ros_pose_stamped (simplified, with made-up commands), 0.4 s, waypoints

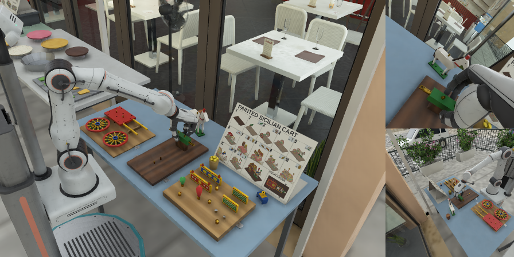R 572 -72 78, 1 1 -100, 99 11 1, 39, tips 21 35 176, 34 97 178, 9 96 178, -14 59 83, -31 57 75. Base. Camera -170 -1114 1048, 50 64 -59, 80 -59 3
pose: {position: {x: 0.5716, y: -0.0717, z: 0.0781}, orientation: {x: 0.665, y: 0.747, z: 0.006, w: 0.000}}
gripper: {position: 0.0393}
thumb: {thumb_x: 0.0211, thumb_y: 0.0355, thumb_z: 0.1763}
index: {index_x: 0.0338, index_y: 0.0965, index_z: 0.1780}
middle: {middle_x: 0.0086, middle_y: 0.0957, middle_z: 0.1777}
ring: {ring_x: -0.0139, ring_y: 0.0593, ring_z: 0.0830}
little: {little_x: -0.0312, little_y: 0.0574, little_z: 0.0755}
base: {forward: 0.0000, left: 0.0000, turn_left: 0.000}

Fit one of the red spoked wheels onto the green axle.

pose: {position: {x: 0.5716, y: -0.0717, z: 0.0981}, orientation: {x: 0.664, y: 0.748, z: 0.008, w: 0.000}}
gripper: {position: 0.0390}
thumb: {thumb_x: 0.0212, thumb_y: 0.0358, thumb_z: 0.1769}
index: {index_x: 0.0338, index_y: 0.0965, index_z: 0.1778}
middle: {middle_x: 0.0085, middle_y: 0.0954, middle_z: 0.1777}
ring: {ring_x: -0.0139, ring_y: 0.0552, ring_z: 0.0911}
little: {little_x: -0.0298, little_y: 0.0548, little_z: 0.0823}
